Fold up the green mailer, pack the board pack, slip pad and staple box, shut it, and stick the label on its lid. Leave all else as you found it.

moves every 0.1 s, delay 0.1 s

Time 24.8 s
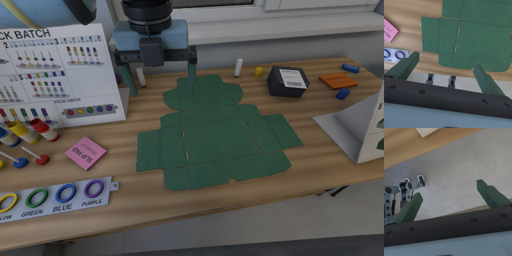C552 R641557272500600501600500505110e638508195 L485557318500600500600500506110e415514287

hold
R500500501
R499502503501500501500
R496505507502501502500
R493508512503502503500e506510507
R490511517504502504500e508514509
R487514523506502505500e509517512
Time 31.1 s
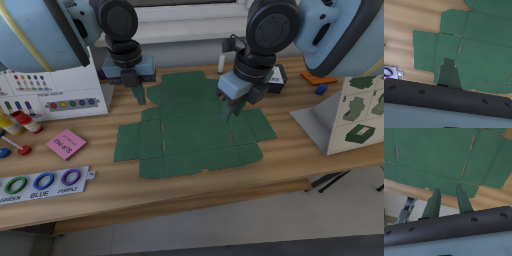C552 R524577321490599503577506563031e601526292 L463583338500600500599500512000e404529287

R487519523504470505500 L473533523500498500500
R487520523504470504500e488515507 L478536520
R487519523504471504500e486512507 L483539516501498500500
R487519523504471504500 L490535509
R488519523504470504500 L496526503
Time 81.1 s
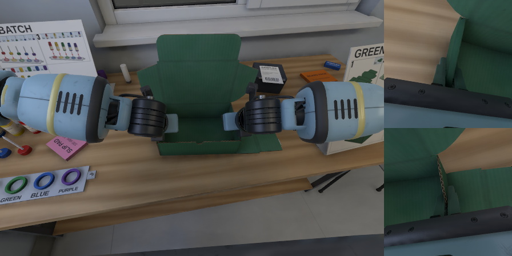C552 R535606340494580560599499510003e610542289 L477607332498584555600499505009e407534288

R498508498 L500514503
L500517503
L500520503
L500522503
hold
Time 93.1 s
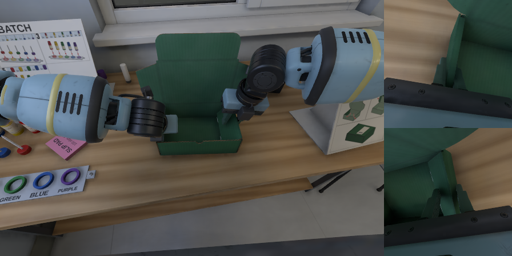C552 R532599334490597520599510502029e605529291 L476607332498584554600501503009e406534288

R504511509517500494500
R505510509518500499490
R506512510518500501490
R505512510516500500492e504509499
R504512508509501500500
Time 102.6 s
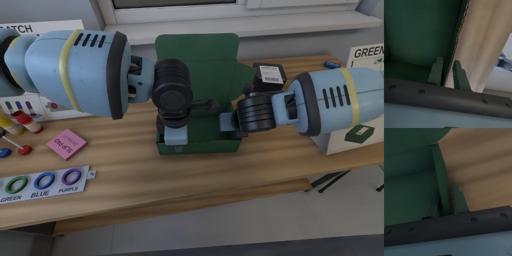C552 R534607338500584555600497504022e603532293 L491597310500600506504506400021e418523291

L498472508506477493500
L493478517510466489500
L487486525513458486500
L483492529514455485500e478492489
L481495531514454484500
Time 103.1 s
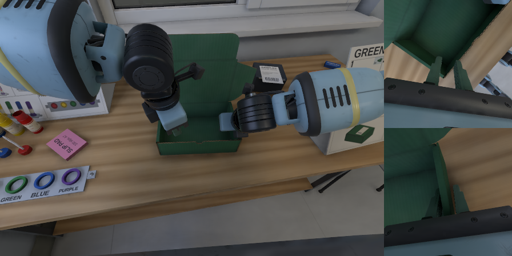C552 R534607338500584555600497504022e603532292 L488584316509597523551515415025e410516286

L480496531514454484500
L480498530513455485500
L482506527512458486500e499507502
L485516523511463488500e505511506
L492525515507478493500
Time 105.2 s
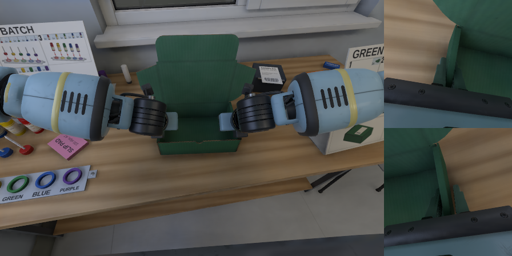C551 R534607339500583555600497505022e603532294 L476606337497581559600501504009e408532290

hold
R502512502503500499504 L497523501498499504517
R502508502 L498518501498499503500
R502502502 L498506502
R501494501 L498495503501499502500e502492500
R500485500 L500484502e500488499
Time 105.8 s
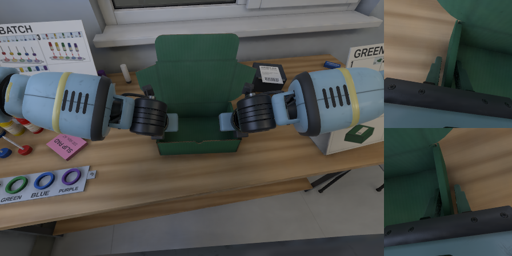C552 R534607338500583555600497505026e603532292 L476607335496583556600503504026e408532289

R500474499 L501474499e498483498
R501463495 L500462494501500500500e494477493
R502452495501500500530 L498451494e490470490
R506450493498499500500 L491450492499501500500e485471486
R509449494497498500500 L484450491498503500540e478472481
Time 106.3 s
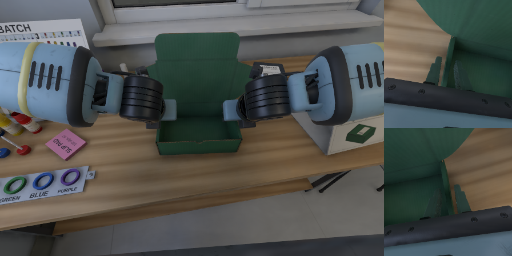C552 R534590335500582557600496505031e606523289 L475591333495582557600503504026e406521286

R514452493496497500500 L477455490497505500540e470477476
R517452493496497500500 L472458489496507500540e465482472
R519453493495497500500e520490479 L468460489495507500540e464487470
R520453494495496500500e518499483 L467460489496507499540
R521453494495496500500e517504486 L468461489496507499533e468502472
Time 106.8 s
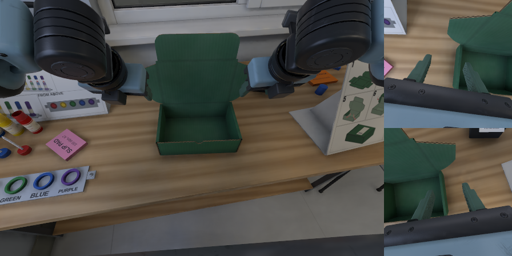C552 R542563331497586551599498510056e616512278 L462566328500585553600503494072e390510273

R521453493495497500500e512500488 L467462489496507500500e472507475
R520454493495497500500e509500491 L466462490495507500500e475510478
R519455494496496500500 L467461489495507500500e479506478
R516464495496497500500 L467461489495507500500e483504480
R512474496497498500500 L468462489496507500500e487506485
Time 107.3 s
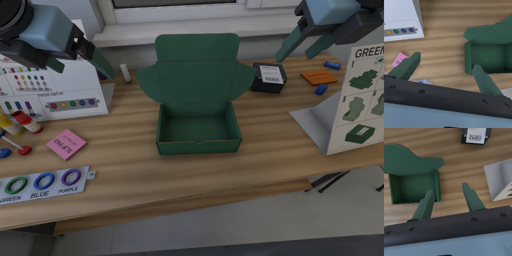C552 R553538327492590543598500518056e623512271 L445545322508588546598502481105e375512258

R506486498 L474470492497506500500e492502489
L481479495497504500500e495499492
L490489497
L497496499
L500500500500500500500
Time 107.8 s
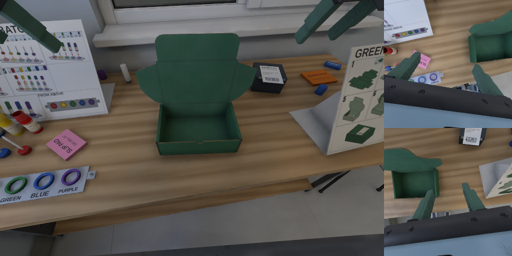C552 R556531326491591541598500520056e623510270 L433531318512591540596500472105e371513252

hold
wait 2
L500501500
R500501501 L500501499
hold
hold
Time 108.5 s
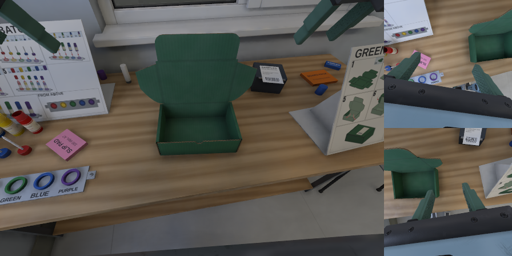C552 R556531326491591541598500520056e623510270 L433531318512591540596500472105e370513252

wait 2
B502497497
B505494493
R501500501 B507490490
B509486487
B511482484
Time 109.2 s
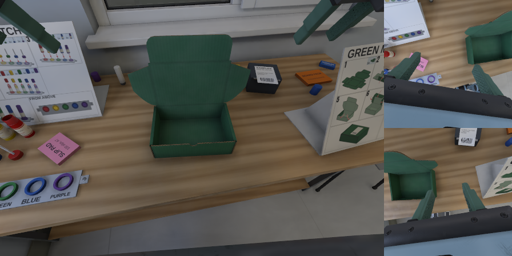C552 R556531326492591541598500520056e622510270 L433531318512591540596500472105e370513251

B513479481
B515477478
B517474475
B518472472
B519469470
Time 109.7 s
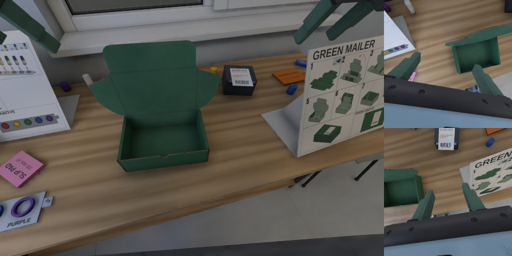C552 R556531326492591541598500520056e623510270 L433531318512591540596500472105e371513252

L501500500 B521467468
B522464467
B523463466
B524462464
B524461462
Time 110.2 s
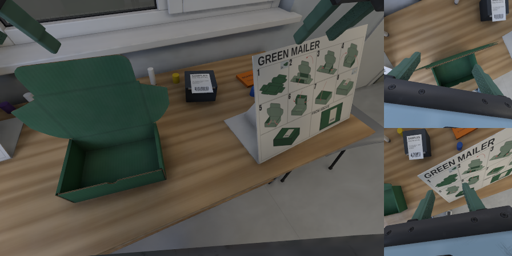C552 R556531326491591541598500520056e620510270 L433531318512591540596500472105e368513249

B524460462
B525460462
B525460462
B525460462
B524460463
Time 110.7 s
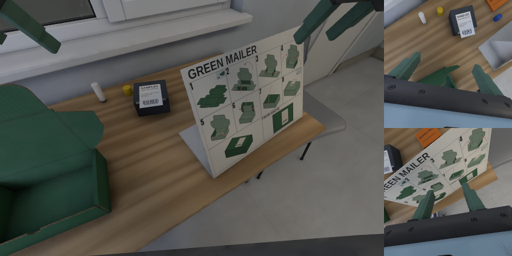C552 R556531326491591541598500520056e620510270 L433531318512591540596500472105e368513249

B524461464
B523463465
B522465466
B521466468
B520468470
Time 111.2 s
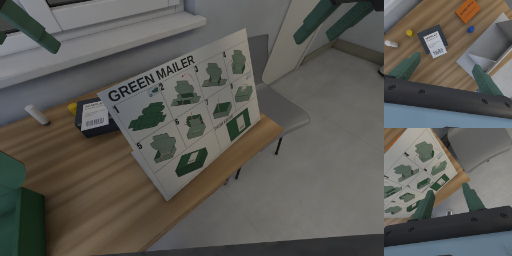C552 R556531326491591541598500520056e620510270 L433531318512591540596500472105e368513249

B519470472
B517473474
B515476477
B513480480
B511483483
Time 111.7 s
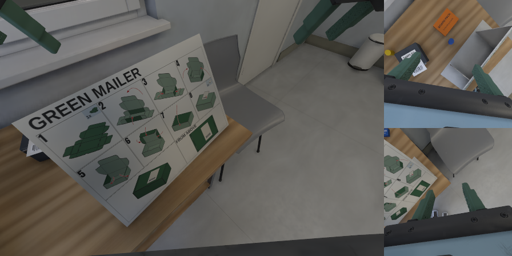C552 R556531326491591541598500520056e621510270 L433531318512591540596500472105e369513250

B509486486
B507489489
B505492493
B503496497
hold
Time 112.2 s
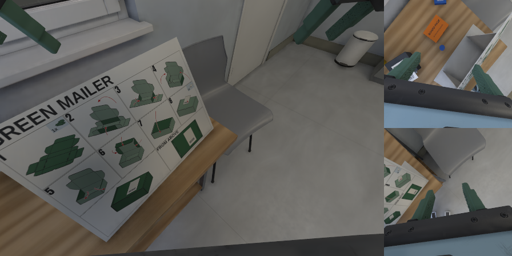C552 R556531326491591541598500520056e622510270 L433531318512591540596500472105e370513252

hold
hold
hold
hold
hold
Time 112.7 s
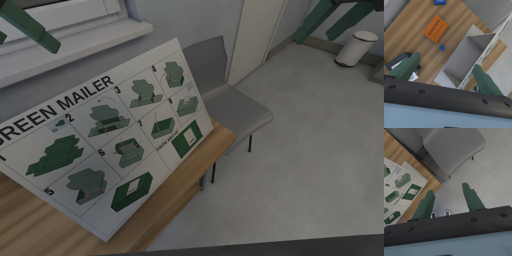C552 R556531326491591541598500520056e623510270 L433531318512591540596500472105e370513252

hold
L498502511499502500500
L497505524499504501500
L495509538498506502500
L493511547497507502500
L492514551497508501500e520502526
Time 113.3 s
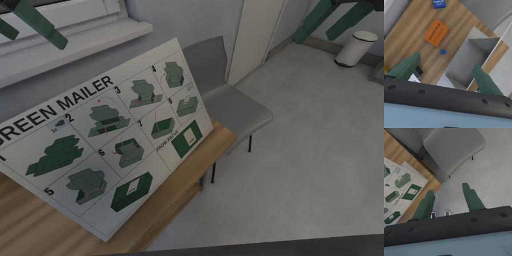C552 R556531326492591541598500520056e623510270 L432533327513592538594501466105e373514257

L492519550497508501500e522503527
L493527545497508502500e521507525
L494536539498508502500
L495545530498508502500
L497550521498508502500
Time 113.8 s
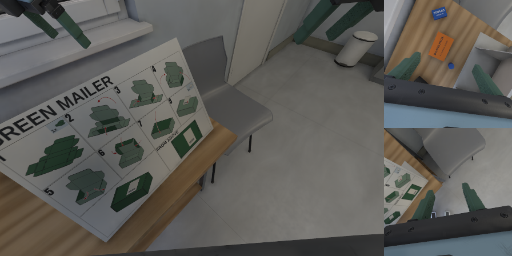C552 R556531326492591541598500520056e623510270 L428545352515594529588500453105e384518271

L498553514497508502500
L498554510497508502500e504521507
L499555507497508502500
L499555505498508502500
L499556504498506502500
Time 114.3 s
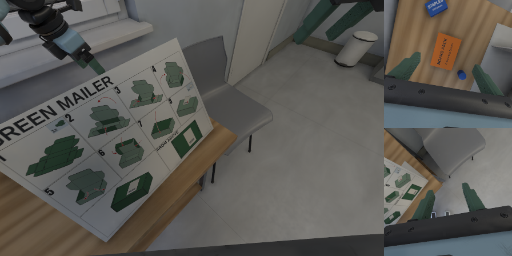C552 R556531326491591541598500520056e623510270 L427574359516596521580500440105e388530277

L499553503499503501500e503522504
L499543502e502517503
L499531501
L500516500
L500505500500500500500
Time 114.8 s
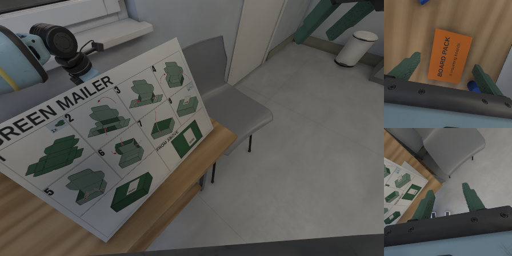C552 R556531326491591541598500520056e623510270 L426598361516597518576500435105e389541279

L500499500
hold
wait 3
L500499499
hold
hold
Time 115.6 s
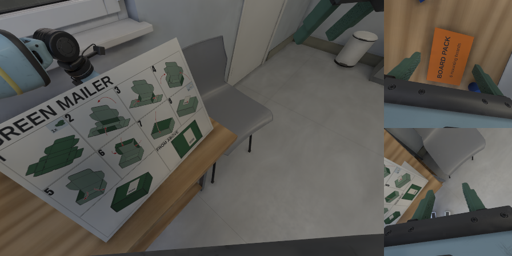C552 R556531326491591541598500520056e623510270 L426600361516597518576500435105e389541279

hold
L502509500
L503517500
L503521499
L501520499
L500516500
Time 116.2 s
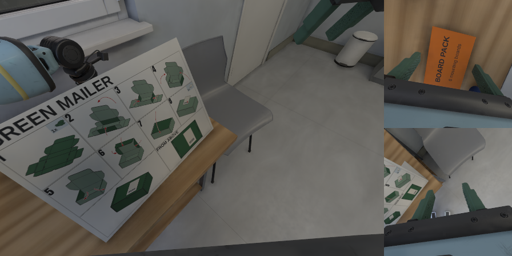C552 R556531326491591541598500520056e623510270 L427605360516597518576500435105e390544279

L500511500
L501505500
hold
L500500500
L500500500500500500471
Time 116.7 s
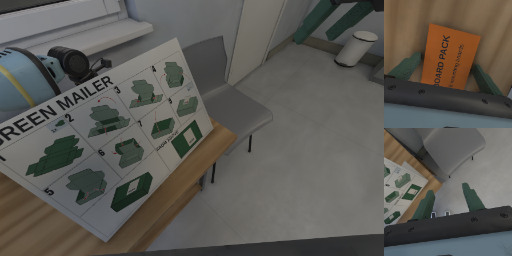C552 R556531326491591541598500520056e623510270 L428610360516597518576500435105e390547279

hold
hold
hold
hold
hold
L500489500
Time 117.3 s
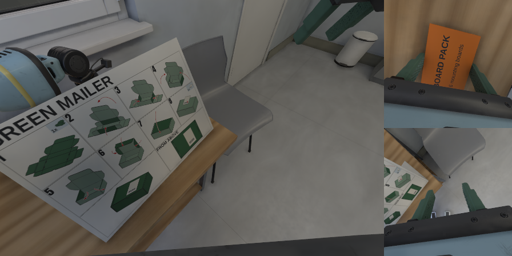C552 R556531326491591541598500520056e623510270 L428610360516597518576500435088e390547279

L500475500e498486500
L500459500e497478499
L500450498e497477499
L501445497e497475497
L501445496e499476498
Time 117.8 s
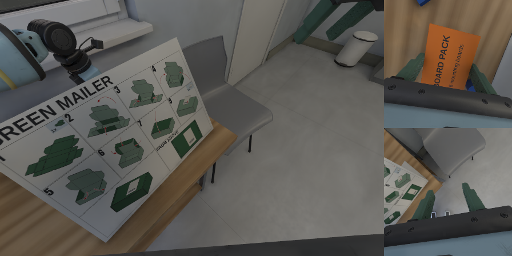C552 R556531326491591541598500520056e623510270 L427592360516597519576500435088e389539278

L501445496501497500500e499474497
L501446495502493499500
L501446494502490499500
L501446493502489499500
L501446491502489498500e499475493
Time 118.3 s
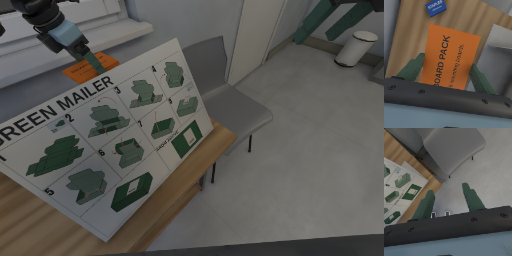C552 R556531326491591541598500520056e623510270 L428563357514596523583501444088e388526276

L502448487503489498500e497474490
L503452478503489499500
L504458469502489499500
L506468460502489499500
L507479454502489498500
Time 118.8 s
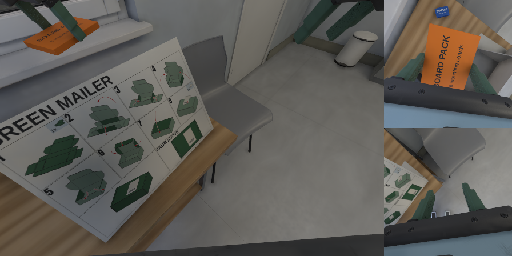C552 R556531326491591541598500520056e623510270 L429537346511595531593501463088e384514270

L507487450502489498500e478494473
L507491449502490498500e480494473
L506494457502492499500
L504496470501494499500
L502498485
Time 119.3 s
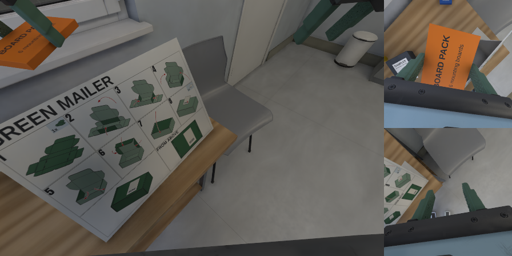C552 R556531326491591541598500520056e623510270 L432532323507593537598501479088e374511257

L501500495499499500500
hold
hold
hold
B500499504
B500496512
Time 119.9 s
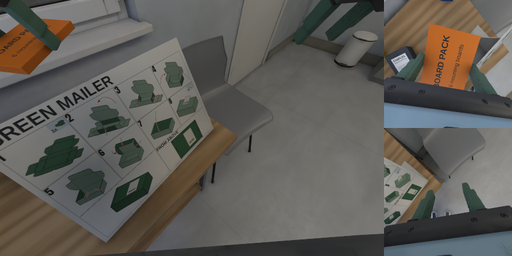C552 R556531326491591541598500520056e623510270 L433531319507593537598500482088e373511255

B501493521
B501490529
B502487537
B502485545
B503483552
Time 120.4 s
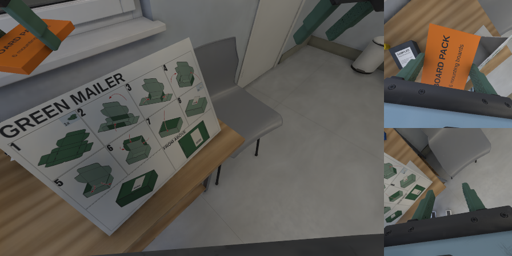C552 R556531326492591541598500520056e622510272 L433531319507593537598500482088e373511253

B503480558
B503478564
B503477570
B504475574
B505474577
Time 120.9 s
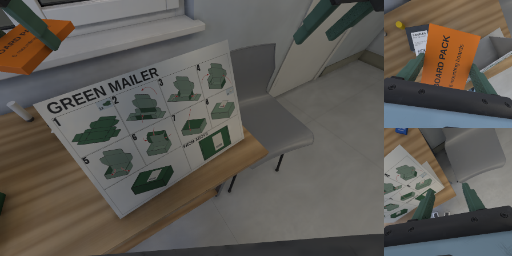C552 R556531326491591541598500520056e623510270 L433531319507593537598500482088e373511255

B505473580
B505473582
B505472583
B505472583
B505472583
